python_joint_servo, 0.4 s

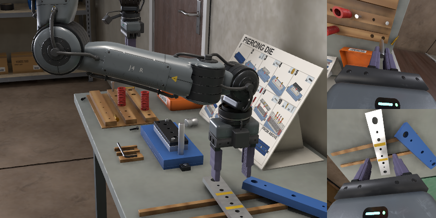R joints -6 1 19 89 -28 -83 101, 374 -344 95, 1 0 -100, 100 -4 1, 61. L joints 56 71 -99 92 -48 -12 108, 345 468 157, 0 0 -100, 0 100 0, 15. Torso joints 673. Base. Camera -58 -1219 605, 28 89 -35, 96 -29 1
right.servo_j([-0.105, 0.023, 0.331, 1.551, -0.485, -1.440, 1.762])
right.gripper.move(0.061)
left.servo_j([0.972, 1.239, -1.733, 1.614, -0.842, -0.213, 1.884])
left.gripper.move(0.015)
torso.move(0.673)
base.move(0.000, 0.000, 0.000)

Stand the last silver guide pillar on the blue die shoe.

right.servo_j([-0.105, 0.024, 0.330, 1.552, -0.485, -1.441, 1.763])
left.servo_j([1.051, 1.182, -1.744, 1.820, -0.967, -0.334, 2.124])
left.gripper.move(0.000)
